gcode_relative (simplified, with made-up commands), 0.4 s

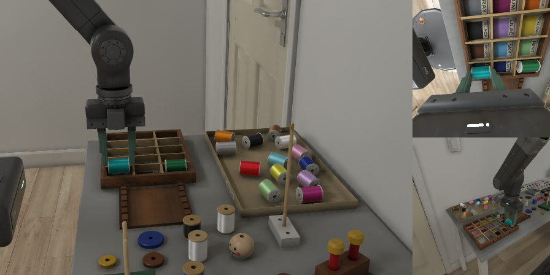R 383 -62 55, 0 0 -100, 100 -4 0, 42. Base. Camera 357 -985 471, 20 90 -38, 98 -22 1

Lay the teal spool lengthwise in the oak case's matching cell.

G91 G1 X0.1 Y0.0 Z-9.0 A0.5 B0.1 C0.0 S57.4
